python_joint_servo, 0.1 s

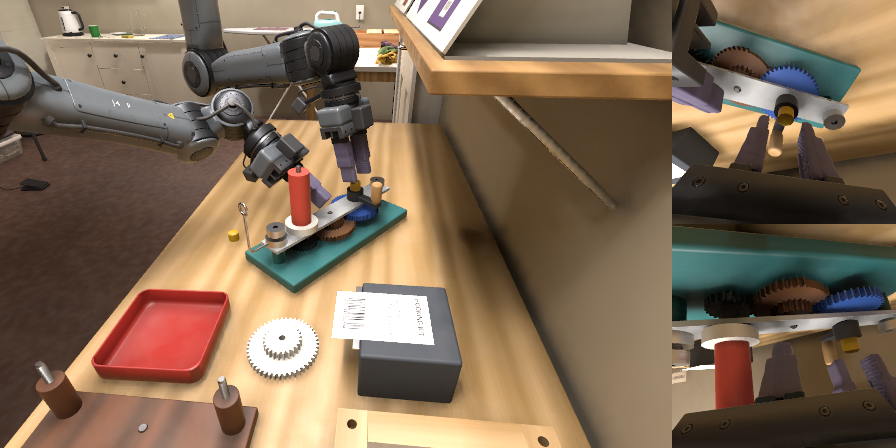R joints 42 1 -113 82 48 -72 58, 422 135 97, 79 15 -60, -19 98 0, 0. L joints -7 -1 0 113 -13 -92 11, 438 222 120, 26 -1 -97, 2 100 0, 36. Torso joints 786. Base. Camera 773 -312 409, -49 68 -54, 81 58 0
right.servo_j([0.739, 0.011, -1.968, 1.439, 0.833, -1.256, 1.019])
right.gripper.move(0.000)
left.servo_j([-0.119, -0.015, -0.004, 1.981, -0.225, -1.598, 0.201])
left.gripper.move(0.036)
torso.move(0.786)
base.move(0.000, 0.000, 0.000)

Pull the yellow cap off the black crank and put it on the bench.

right.servo_j([0.741, 0.006, -1.973, 1.432, 0.842, -1.259, 1.021])
left.servo_j([-0.119, -0.016, -0.003, 1.980, -0.225, -1.598, 0.199])
